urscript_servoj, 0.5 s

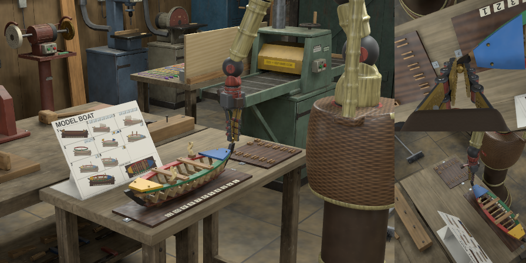R joints -23 16 44 99 0 21 -143, 464 184 139, 0 0 -100, 24 97 0, 12. Torso joints 415. Camera -837 1945 828, 62 -73 -29, -77 -64 0
servoj([-0.4002, 0.2744, 0.7704, 1.7197, -0.0041, 0.3752, -2.4922])
rq_move(231)
set_torso([0.415])

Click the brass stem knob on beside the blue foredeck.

servoj([-0.4005, 0.2909, 0.7784, 1.7099, -0.0046, 0.3597, -2.4914])
rq_move(242)
